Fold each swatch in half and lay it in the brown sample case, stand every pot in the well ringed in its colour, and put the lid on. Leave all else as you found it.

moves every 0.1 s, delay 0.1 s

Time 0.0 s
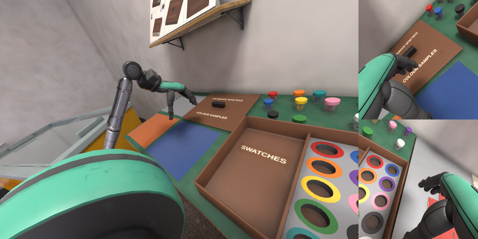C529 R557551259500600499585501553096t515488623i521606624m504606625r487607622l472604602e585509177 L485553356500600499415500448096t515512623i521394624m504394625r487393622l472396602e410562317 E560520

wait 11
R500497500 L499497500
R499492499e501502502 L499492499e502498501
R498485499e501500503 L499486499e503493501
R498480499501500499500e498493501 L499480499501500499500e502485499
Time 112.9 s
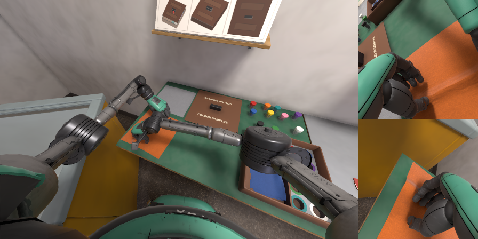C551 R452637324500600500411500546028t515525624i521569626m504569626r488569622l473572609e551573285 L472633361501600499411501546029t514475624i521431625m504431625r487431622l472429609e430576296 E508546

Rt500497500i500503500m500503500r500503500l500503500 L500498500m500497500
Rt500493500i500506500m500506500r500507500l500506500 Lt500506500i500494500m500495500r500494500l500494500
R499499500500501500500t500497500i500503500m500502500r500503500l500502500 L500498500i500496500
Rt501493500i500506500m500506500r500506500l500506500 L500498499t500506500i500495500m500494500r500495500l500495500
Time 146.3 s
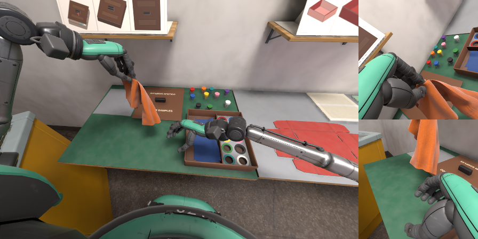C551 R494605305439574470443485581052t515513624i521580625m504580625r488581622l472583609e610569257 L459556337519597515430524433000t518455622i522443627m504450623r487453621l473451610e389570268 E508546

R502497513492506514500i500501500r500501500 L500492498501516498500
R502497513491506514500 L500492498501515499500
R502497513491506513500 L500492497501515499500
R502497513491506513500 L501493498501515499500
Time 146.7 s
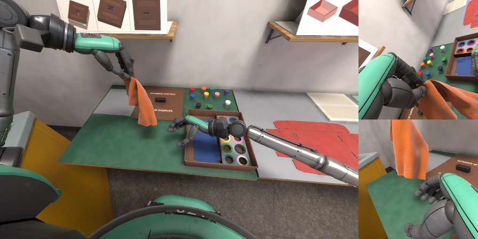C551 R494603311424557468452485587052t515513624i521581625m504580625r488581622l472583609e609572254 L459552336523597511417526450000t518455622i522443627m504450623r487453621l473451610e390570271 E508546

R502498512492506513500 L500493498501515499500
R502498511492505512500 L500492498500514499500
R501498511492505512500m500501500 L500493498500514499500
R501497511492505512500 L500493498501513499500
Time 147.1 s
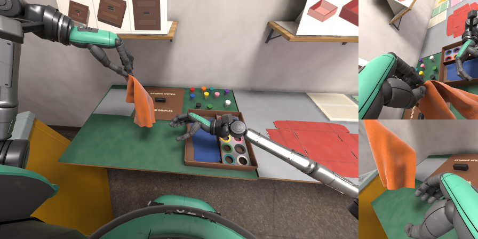C551 R495602316413539468461488592052t515513624i521581625m504580625r488581622l472583609e606578251 L459549335527596507409527469000t518455622i522443627m504450623r487453621l473451610e393569276 E508546

R501498510493505511500 L501494498501513499500
R501498509493505510500 L501493498501512499500
R501498509493505510500t500499500i500501500l500501500 L501494498500512499500
R501498509494504510500 L500494499500511499500
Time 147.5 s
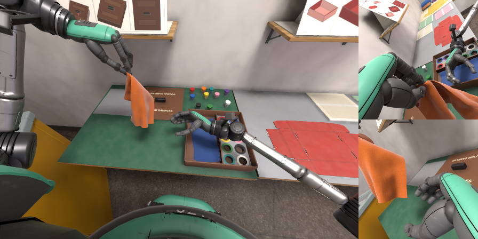C551 R495600320407522472470493595053t515513624i521581625m504581625r488581622l472583609e601585248 L459547334529596503405529486000t517455622i522444627m504450623r487453621l473451610e395568280 E508546

R501498508494504509500 L500495499500510499500
R500499507495504508500 L500495499501509499500
R500498506495503508500r500501500 L501495498501509499500e502494506
R500498506495503507500 L501496498500508499500e499491504
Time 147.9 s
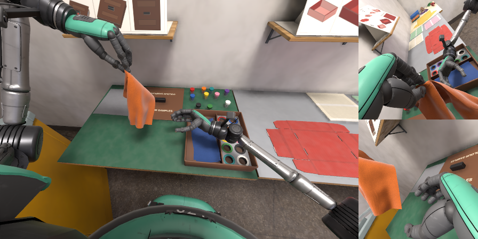C551 R495599323403508476475497597054t515512624i521582625m504581625r488581622l472584609e597589245 L459545334530595500405530500000t517455622i522444627m504450623r487453621l473451610e398566284 E508546

R500499505496503506500 L500497499500507500500e498491503
L500498500
hold
R500499500
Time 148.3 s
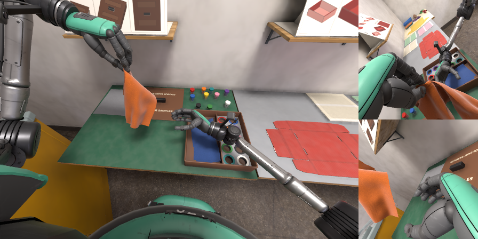C551 R495599325402500479479500598054t515512624i521582625m504581625r488582622l472584609e594592243 L459544333530595497405530508000t517455622i522444627m504450623r487453621l473451610e398563286 E508546

hold
hold
hold
hold
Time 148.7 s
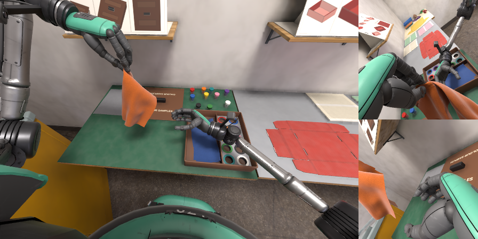C551 R495599325402500479479500598054t515512624i521582625m504581625r488582622l472584609e594592244 L459544333530595497405531508000t517455622i522444627m504450623r487453621l473451610e398563286 E508546

hold
hold
hold
hold
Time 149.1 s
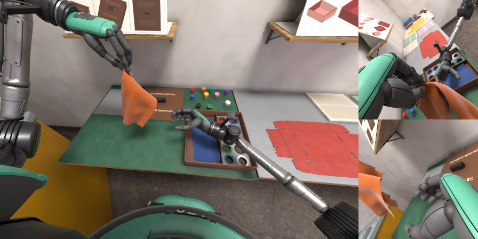C551 R495599325402500479479500598054t515512624i521582625m504581625r488582622l472584609e594592244 L460544333530595497405531508000t517455622i522444627m504450623r487453621l473451610e398563286 E508546

hold
hold
hold
hold
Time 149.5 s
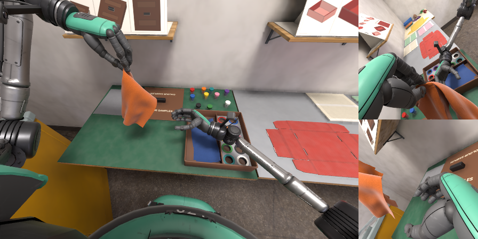C551 R495599325402500479479500598054t515512624i521582625m504581625r488582622l472584609e594592244 L460544333530595497405531508000t517455622i522444627m504450623r487453621l473451610e398563286 E508546

hold
hold
hold
hold
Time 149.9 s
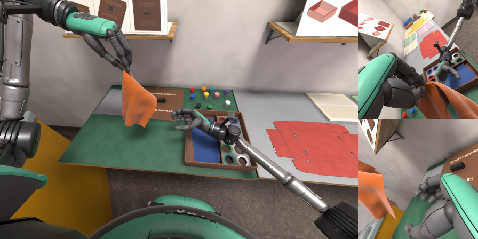C551 R495599325402500479479500598054t515512624i521582625m504581625r488582622l472584609e594592244 L459544333530595497405531508000t517455622i522444627m504450623r487453621l473451610e398563286 E508546

hold
R500500499498500501500r500499500l500499500
R500501499496501502500t500501500
R499502498495501503500i500499500m500499500
R498502498495502503500m500499500r500499500l500499500
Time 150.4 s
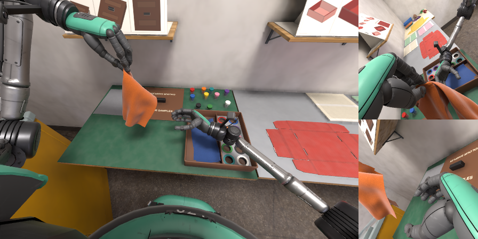C551 R495599325402498479479502598054t515512624i521582625m504581625r488582622l472584609e594592243 L459544333530595497405531508000t517455622i522444627m504450623r487453621l473451610e398563286 E508546

R496501498494502503500t501505500i500497500
R495501497493502503500t500501500i500498500m500499500r500499500l500499500
R494502497493502504500t501505500i500497500m500498500r500499500
R493502497492502504500t500499500i500499500m500499500r500498500l500499500
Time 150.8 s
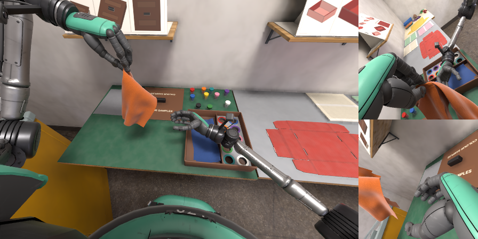C551 R493599325402493482481510598049t515515624i521579625m504580625r488581622l472582609e594593242 L459544333530595497405531508000t517455622i522444627m504450623r487453621l473451610e398563286 E508546

R490501498492502504500m500499500r500499500e500500502
R489501498492503504500t500499500m500499500r500499500l500499500
R487501498491503504500r500499500
R486501497491503504500l500499500
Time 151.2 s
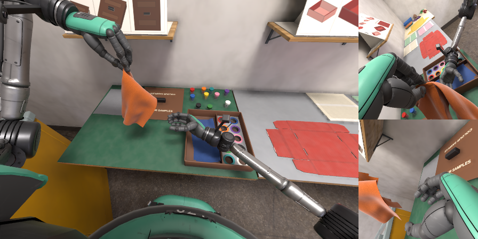C551 R490599324402485486484520597048t515515624i521578625m504579625r488579622l472581609e593593242 L459544333530595497405530508000t517455622i522444627m504450623r487453621l473451610e398563286 E508546

R485500498491503504500t500505500i500497500m500499500r500499500
R484501498491503504500t500501500i500499500m500499500r500499500l500498500
R483501498491502504500t500505500i500497500m500498500r500499500l500499500
R483501498492502504500t500499500i500499500m499500500r500498500l500499500
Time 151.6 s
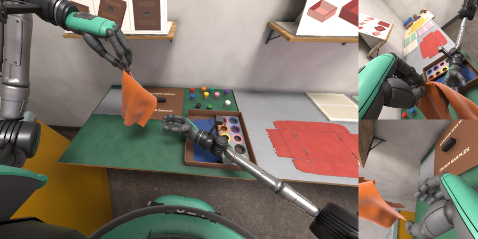C551 R483600323403478493486531594044t515518624i521577626m504578625r488578622l472580609e591594243 L459544333530595497405530508000t517455622i522444627m504450623r487453621l473451610e398563286 E508546

R483500498493502504500m500499500l500499500
R483500498494502503500t500499500m500499500
R482498499496502502500
R481496499i500499500r500499500l500499500
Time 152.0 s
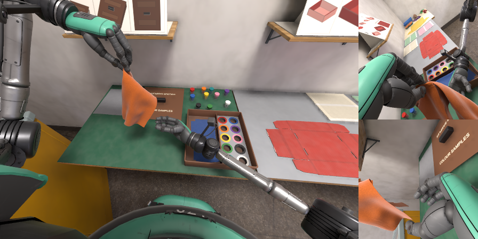C551 R476600322404472499487541590043t515517624i521576626m504576625r488577622l472579609e587596246 L459544333530595497405530508000t517455622i522444627m504450623r487453621l473451610e398563286 E508546

R481493500t500505500i500497500m500499500
R481493500t500501500i500499500m501500500r500498500l500498500
R482494500t500505500i500497500m500498500r500499500
R484495500t500499500i500501500m500499500
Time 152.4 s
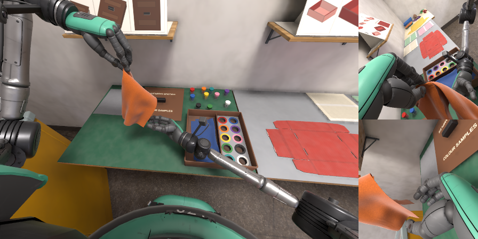C551 R469598322404472500487541590039t515520624i521574625m504575625r488576622l472578609e584596250 L459544333530595497405530508000t517455622i522444627m504450623r487453621l473451610e398563286 E508546

R490496500
hold
hold
hold
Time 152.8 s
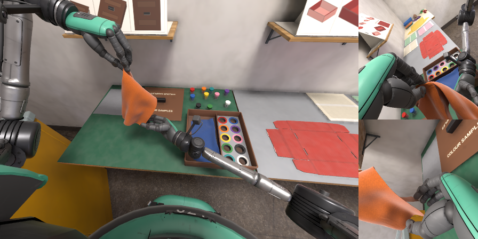C551 R464596323404472500488541590040t515519624i521574626m504574625r488575622l472577609e582595253 L459544333530595497405531508000t517455622i522444627m504450623r487453621l473451610e398563286 E508546

hold
Rt500503500i500497500m500497500r500497500l500498500
Rt500505500i500495500m500495500r500495500l500496500
Rt500505500i500495500r500495500l500496500
Rt500505500i500494500m500495500r500495500l500495500
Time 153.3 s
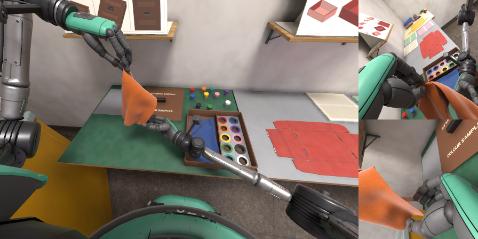C551 R464596323404472500488541590032t515523624i521570626m504570625r488571622l472573609e582595253 L459544333530595497405531508000t517455622i522444627m504450623r487453621l473451610e398563286 E508546

Rt500504500i500494500m500495500r500495500l500495500
Rt500504500i500494500m500495500r500495500l501495500
Rt500504500i500494500m500495500r500495500l501494500
Rt500505500i500494500m500495500r500495500l500494500
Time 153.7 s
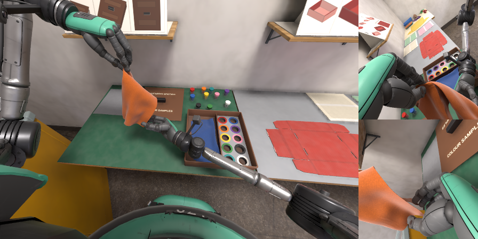C551 R464596323404472500488541590021t515528625i521563626m504564625r488565622l473567609e582595253 L459544333530595497405531508000t517455622i522444627m504450623r487453621l473451610e398563286 E508546

Rt500505500i500494500m500495500r500494500l500495500
Rt500505500i500494500m500495500r500494500l500494500
Rt500505500i500494500m500495500r500494500l500494500
Rt500505500i500494500m500495500r500494500l500494500
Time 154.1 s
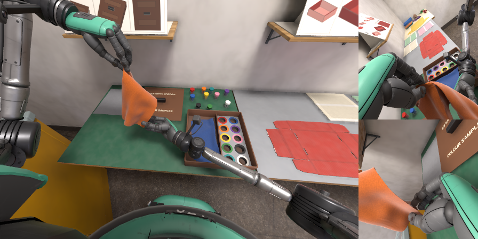C551 R464596323404472500488541590009t515533625i521557626m504559625r488558622l472561610e582595253 L459544333530595497405531508000t517455622i522444627m504450623r487453621l473451610e398563286 E508546

Rt500505500i500493499m500495500r500494500l500494500
Rt500505500i500493499m500495500r500494500l500494500
Rt500505500m500495500r500494500l500494500
Rt500506500m500495500r500495499l500495500
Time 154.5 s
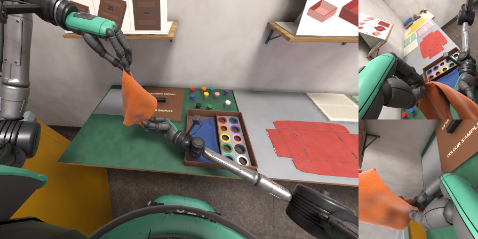C551 R464596323404472500488541590000t515537625i521551626m504553625r488551622l472553610e582595253 L459544333530595497405531508000t517455622i522444627m504450623r487453621l473451610e398563286 E508546

Rt500509499m500495500
Rt501509497i499495498m500499499
Rt502517494i499491497m500497498
Rt502524491i498487495m500495497
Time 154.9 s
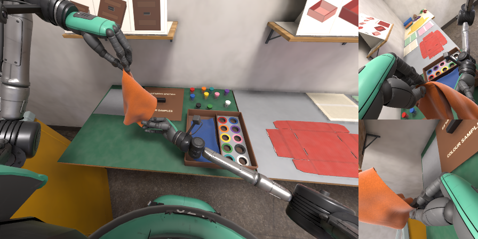C551 R464596323404472500488541590000t514538626i521549625m504550625r488547621l472549610e582595253 L459544333530595497405531508000t517455622i522444627m504450623r487453621l473451610e398563286 E508546

Rt503525491
Rt503523491
hold
hold
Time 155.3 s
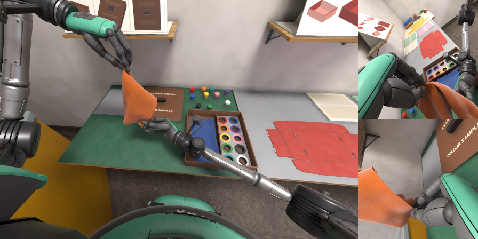C551 R464596323404472500488541590000t513540625i520550625m503550625r488547621l472549610e582595253 L459544333530595497405531508000t517455622i522444627m504450623r487453621l473451610e398563286 E508546

hold
hold
hold
hold
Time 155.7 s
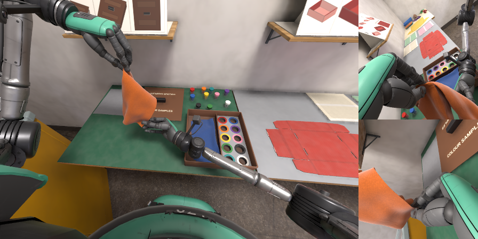C551 R464596323404472500488541590000t513540625i520550625m503550625r488547621l472549610e582595253 L459544333530595497405531508000t517455622i522444627m504450623r487453621l473451610e398563286 E508546

hold
hold
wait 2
R503498502502497500500 L497501500
R506497503505495501500 L494502500
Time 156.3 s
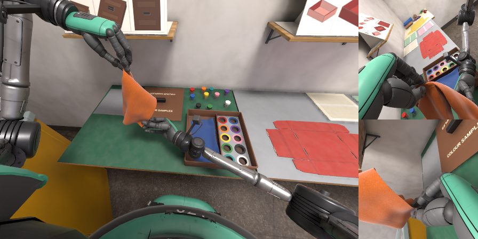C551 R464596322404472499487541590000t513540625i520550625m503550625r488547621l472549610e582595253 L459544333530595497405531508000t517455622i522444627m504450623r487453621l473451610e398563286 E508546

R508496505506494501500 L492502501500500499500
R508496505507493500500 L492503501
R509494507508492499500 L492503501
R510493507508492499500 L491504501
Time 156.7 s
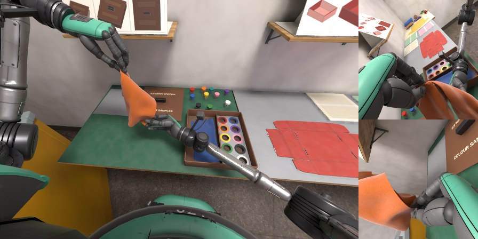C551 R468595324405472488479533592000t513540625i520550625m503550626r488547621l472549610e581596252 L456545334531595497405531508000t517455622i522444627m504450623r487453621l473451610e397564284 E508546

R510492507508491499500e504492512 L490505501e493498494
R510492507508490498500e505489516 L490505501e491497492
R510490508508489496500e506487519 L490506501500500499500e490496491
R509489507508489495500e505486519 L490506501e491496491
